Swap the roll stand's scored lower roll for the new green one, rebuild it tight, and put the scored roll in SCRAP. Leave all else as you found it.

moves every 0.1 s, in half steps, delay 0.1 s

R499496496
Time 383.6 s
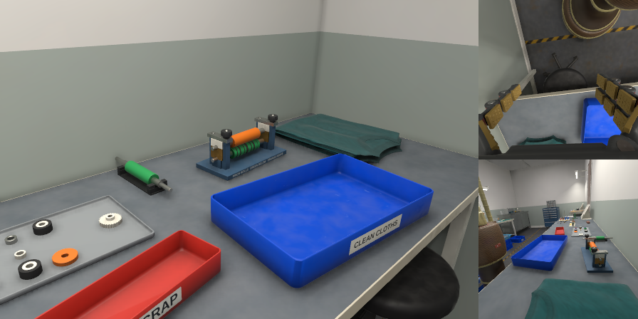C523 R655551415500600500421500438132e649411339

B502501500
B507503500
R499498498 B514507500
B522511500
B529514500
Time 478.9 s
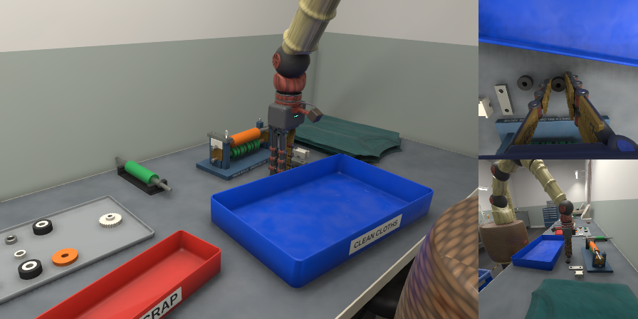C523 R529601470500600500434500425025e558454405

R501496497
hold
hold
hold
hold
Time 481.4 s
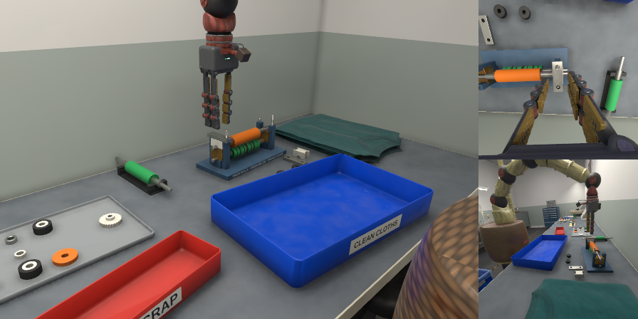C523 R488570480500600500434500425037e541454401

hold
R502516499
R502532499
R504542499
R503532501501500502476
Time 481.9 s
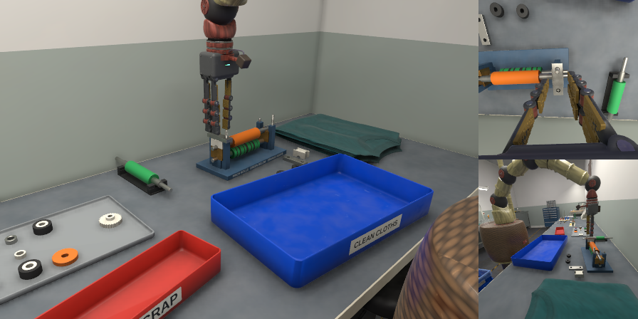C523 R488575480500600500434500425037e540456402

R502518499
R503506497
hold
hold
hold
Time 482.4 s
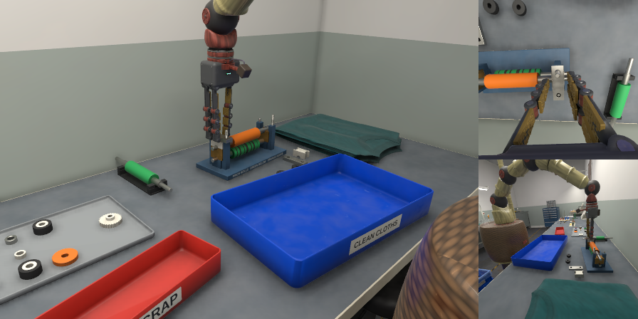C523 R488579480499600500434500425032e540458403

hold
hold
hold
hold
R502476499
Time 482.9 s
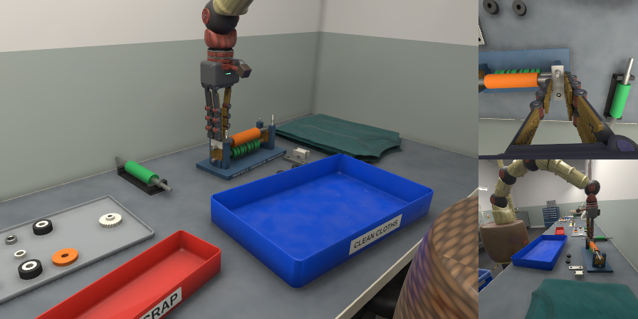C523 R488579480500600500434500425022e540458403

R502452499
R506430498
R514428491
R535444479
R559466468
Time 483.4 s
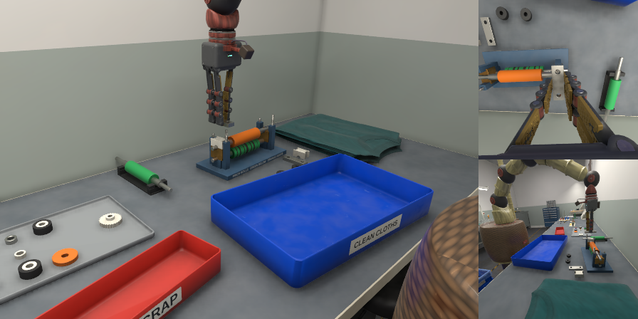C523 R489567479499600500434500425021e542451400

R582486456
R593498452
R586516454499500498500
R567538463
R539572479
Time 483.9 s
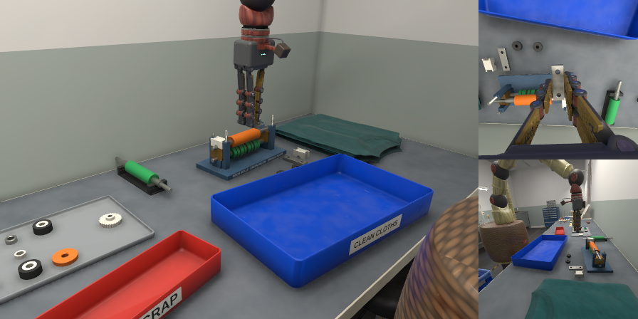C523 R509567469499600501434500425021e553438393

R516598492
R503610497
R501608497
R501592497
R501572497
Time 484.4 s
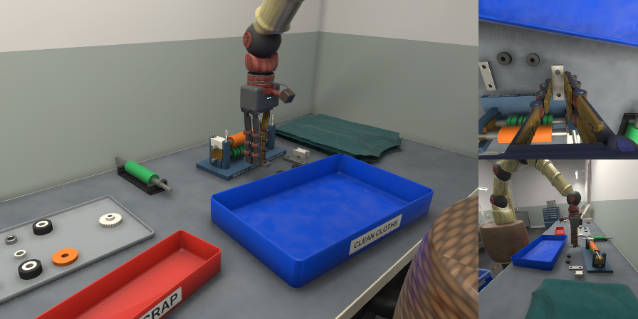C523 R512593467500600499434500425021e550449400

R501548497
R501528497
R500508500
hold
hold
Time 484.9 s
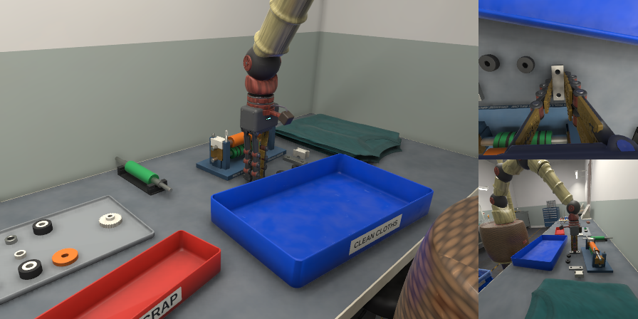C523 R513602467500600500434500425021e549457403

R502498499500500500515
hold
hold
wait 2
R501496497
hold
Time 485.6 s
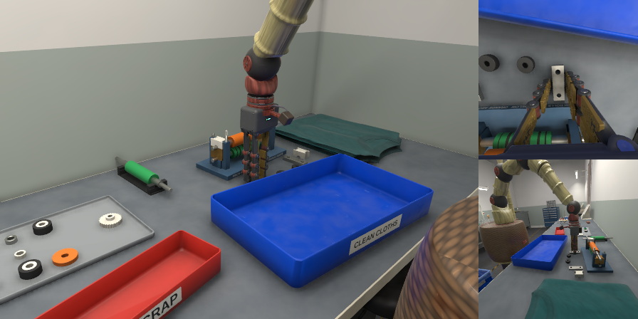C523 R513603467500600500434500425034e548457403

hold
hold
hold
R500472500
R502442499
R500404500
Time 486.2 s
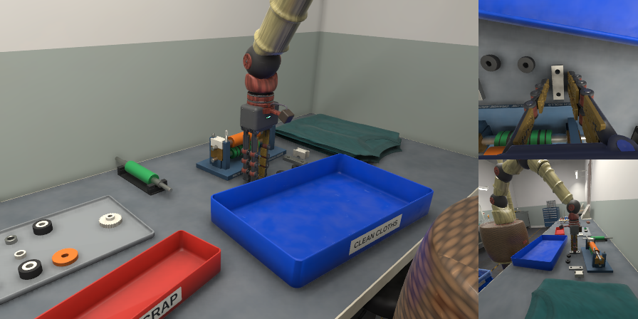C523 R512600467500600500434500425036e549456403

R501386497
R501374497
R499378498
R488400507
R468430518
